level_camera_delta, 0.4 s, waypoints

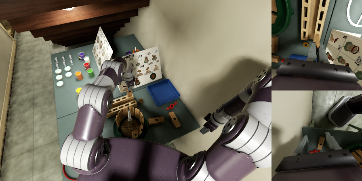R 410 754 252, 0 100 0, -76 0 -65, 60. L -51 812 578, -1 100 0, -40 -1 92, 11. Base. Camera 970, 0 83 57, 100 0 0

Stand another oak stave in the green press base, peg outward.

R500500501 L500488500499500500489 B500500500
